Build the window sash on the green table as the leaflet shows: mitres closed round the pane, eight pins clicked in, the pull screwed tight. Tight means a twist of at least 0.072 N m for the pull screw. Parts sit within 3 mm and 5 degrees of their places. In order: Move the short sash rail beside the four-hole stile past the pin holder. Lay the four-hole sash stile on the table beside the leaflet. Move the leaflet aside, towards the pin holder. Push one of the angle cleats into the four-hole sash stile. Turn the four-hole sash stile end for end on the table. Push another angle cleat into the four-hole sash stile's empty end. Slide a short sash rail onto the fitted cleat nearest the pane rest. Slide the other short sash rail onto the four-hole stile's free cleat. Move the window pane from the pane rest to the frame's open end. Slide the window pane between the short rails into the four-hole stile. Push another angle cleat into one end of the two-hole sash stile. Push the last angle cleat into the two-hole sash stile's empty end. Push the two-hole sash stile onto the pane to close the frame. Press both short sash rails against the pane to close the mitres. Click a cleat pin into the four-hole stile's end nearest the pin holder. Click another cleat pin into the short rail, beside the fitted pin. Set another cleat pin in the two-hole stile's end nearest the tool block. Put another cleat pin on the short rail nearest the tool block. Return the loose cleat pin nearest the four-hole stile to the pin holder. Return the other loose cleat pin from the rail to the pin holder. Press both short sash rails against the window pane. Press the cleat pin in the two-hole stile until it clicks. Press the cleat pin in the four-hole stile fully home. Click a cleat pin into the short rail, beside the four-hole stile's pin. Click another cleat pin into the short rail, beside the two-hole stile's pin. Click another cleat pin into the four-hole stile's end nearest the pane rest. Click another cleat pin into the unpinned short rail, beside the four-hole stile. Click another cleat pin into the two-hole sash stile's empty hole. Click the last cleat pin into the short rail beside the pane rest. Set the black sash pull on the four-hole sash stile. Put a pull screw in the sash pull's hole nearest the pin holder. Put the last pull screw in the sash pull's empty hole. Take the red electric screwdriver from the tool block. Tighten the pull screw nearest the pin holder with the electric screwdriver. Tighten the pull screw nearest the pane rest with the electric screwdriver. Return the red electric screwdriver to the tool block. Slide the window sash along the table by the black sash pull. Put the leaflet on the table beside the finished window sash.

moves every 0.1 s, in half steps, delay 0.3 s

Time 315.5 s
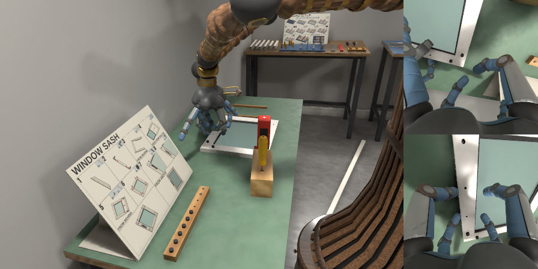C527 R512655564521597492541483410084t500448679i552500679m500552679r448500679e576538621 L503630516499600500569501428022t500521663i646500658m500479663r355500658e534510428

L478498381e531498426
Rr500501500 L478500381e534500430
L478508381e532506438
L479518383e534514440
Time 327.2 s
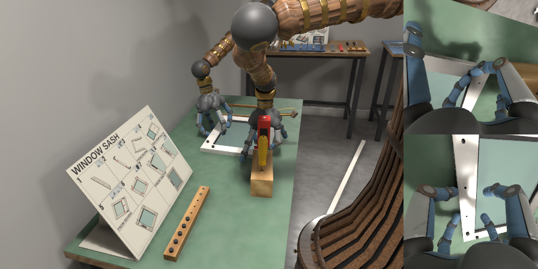C527 R512655564521597492541484410084t500448679i552500679m500552679r448500679e575538621 L557656517502600498564497423006t500512662i630500670m500487662r370500670e534526436

Li496500502m500503498
Rr500501500 Lt500499500i500500499m500501500
Lt500501500i503500498m500499500r499500500
Rt500501500 Lt500502500i504500498m500499500
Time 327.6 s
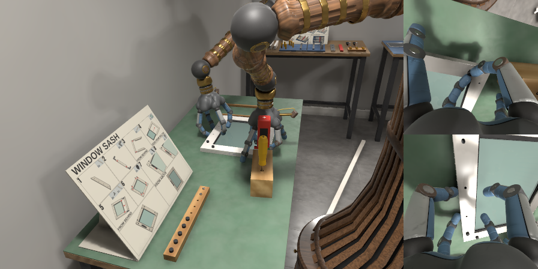C527 R512655564521597492541484410084t500448679i552500679m500552679r448500679e575538621 L557656517502600498564497423006t500512662i625500673m500487662r373500672e534526436

Lt500503500m500498500
Lt500503500m500497500
Lt500504500m500495500
Lt500504500i502500499r498500498
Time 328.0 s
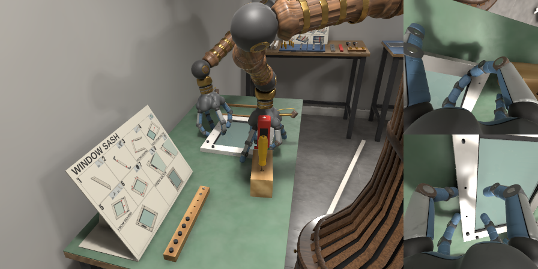C527 R512655564522597492541483410084t500448679i552500679m500552679r448500679e575538621 L557656517502600498564497423008t500514662i627500671m500486662r371500671e534526436

Lt500503501i510500493m500498501r492500494
Li513500491m500499501r487500490
L502496500i513500490r487500490
L502484500502500502500i509500493r490500492e498484500
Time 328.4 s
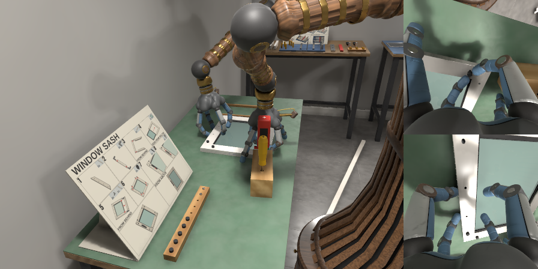C527 R512655564521597492541484410084t500448679i552500679m500552679r448500679e575538621 L557656517502600498564497423018t500518662i629500670m500481662r371500671e534527436

Rt500500501 L500472502504500504500i506500495r494500495e498476492
L500478502504500504500r496500497e499486492
L504492500e502502494
Le502506498
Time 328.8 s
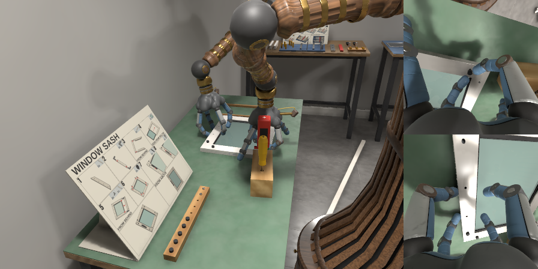C527 R512655564522597492541483410084t500448679i552500679m500552679r448500679e575538621 L557654517501600499564498423019t500519663i643500660m500481663r357500660e533525436

Rt500501499
hold
hold
L493500510
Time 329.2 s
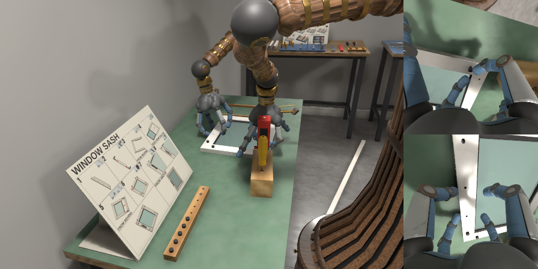C527 R512655564522597492541484410084t500448680i552500679m500552679r448500679e575538620 L557652517500600500564500423019t500519663i645500658m500481663r354500658e533523434

L485502521
L489508519
L497516510
L500516502500500502500
Rr501500500 L502514496t500502501
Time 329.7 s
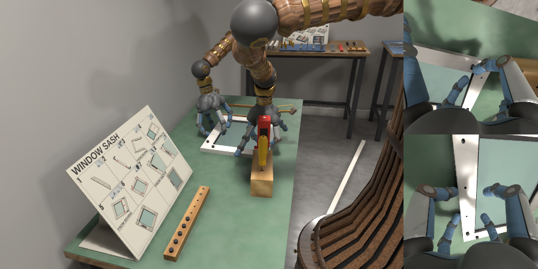C527 R512655564521597492541484410084t500448679i552500679m500552679r448500679e575538620 L555652520500600500564500423019t500519663i645500658m500481663r354500658e533524436

L502516496t500503503
L502520496t500504505e500510506
Rr501500499 L500522496t500506507
L500524498t500508509
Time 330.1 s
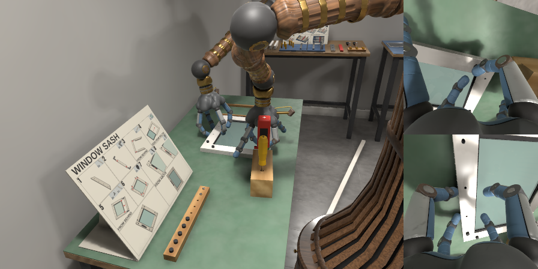C527 R512655564521597492541484410084t500448679i552500679m500552679r448500679e575538620 L555655521500600500564500423016t500517659i645500658m500481663r354500658e533526437

L500524498t500510510
Rr501501500 L498520498t500511512
L498510500t500513514
L498500500t500514515
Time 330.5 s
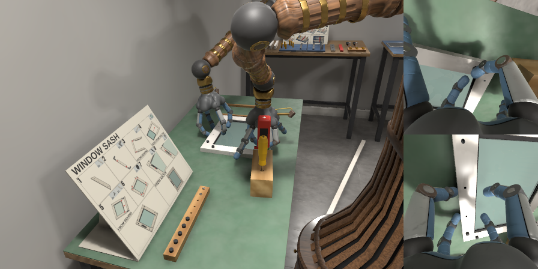C527 R512655564521597492541484410084t500448679i552500679m500552679r448500679e575538620 L555656520500600499564499423014t500514655i645500658m500481663r354500658e533526438

L500492498t500514514
L506486494t500512511
L515486481t500509508
L520488475
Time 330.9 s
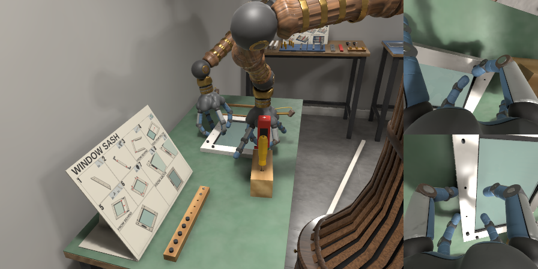C527 R512655564521597492541484410084t500448679i552500679m500552679r448500679e575538620 L555655521501600499564499423019t500519661i645500658m500481663r354500658e533526438

L515494483t500499499
Lt500492493
Lt500491492
hold
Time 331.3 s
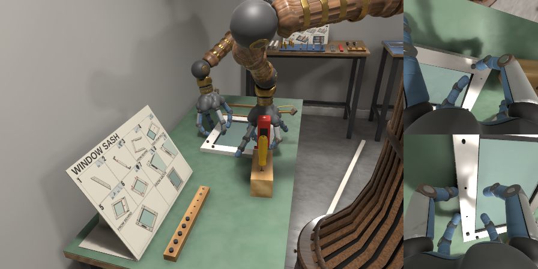C527 R512655564522597492541483410084t500448679i552500679m500552679r448500679e575538621 L557653518500600500564500423029t500530672i645500658m500481663r354500658e533524434

L504498500t500497497
hold
hold
Rr500500501
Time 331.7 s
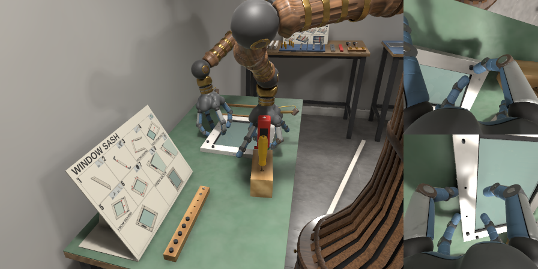C527 R512655564522597492541483410084t500448679i552500679m500552679r448500679e575538620 L557652517500600500564500423021t500521664i645500658m500481663r354500658e534524434

L504506498e498498506
L506516498e500510506
L506520498e502518502
Rt500499500 L506520498e502518502
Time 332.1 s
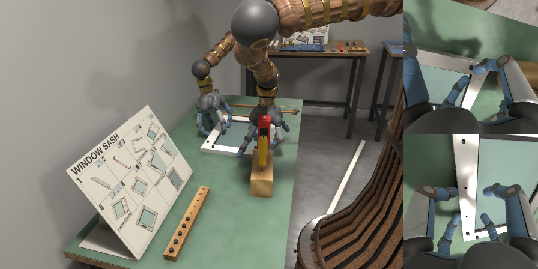C527 R512655564521597492541484410084t500448679i552500679m500552679r448500679e575538620 L557652517500600500564500423019t500520663i645500658m500481663r354500658e534524434

Rt500499500r500500499 L504516498e500512506
Rt500500499
Rt500501500
Rr501500500
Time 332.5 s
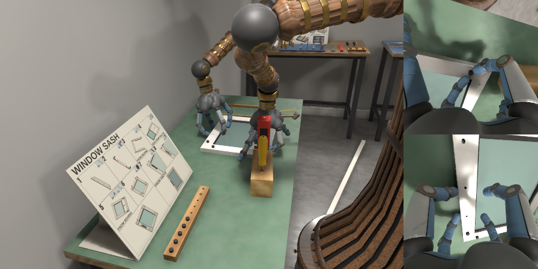C527 R512655564521597492541484410084t500448679i552500679m500552679r448500680e575538620 L558657517500600500564500423019t500520663i645500658m500481663r354500658e534527435

Ri498500500m500499500
Rt500503499i493500498m500494499r506500499 Lt500495500m500504500
Rt500504499i492500498m500492498r508500498
Rt500503499i496500499m500496499r505500499 Lt500495500m500505500
Ri498500500m500498500 Lt500495500m500505500
Ri500500501m500501501r502501500 Lt500500501m500505500
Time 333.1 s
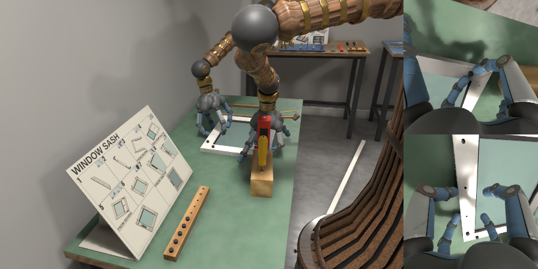C527 R512655564522597492541484410082t500448679i550500679m500551678r449500679e575538621 L558657517500600500564500423018t500518663i645500658m500481663r354500658e534527435

Rt500501500i501500501r501501500 Lt500499499i499500501m500501499
Rm500502500 L502498500i496500503r503500502
Ri502500500r500501500 L502494500i494500505r504500503
Rt500500501m500501500 L502488500t500498499i494500505m500502498r505500504
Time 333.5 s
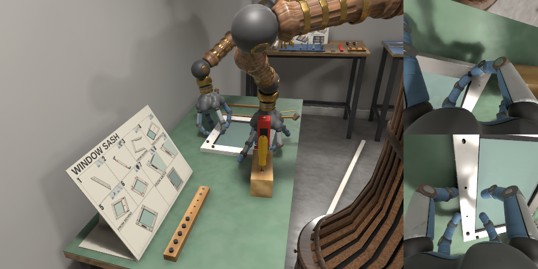C527 R512655564521597492541484410077t500450678i545500678m500546678r451499678e575538621 L558657517500600500564500423008t500514664i645500658m500486664r354500658e534527435

L502484500r505500504
Rm500501501 L502478500i497500502r505500504
Rr500501500 L502468500
Rt500500499 L502470498i499500501
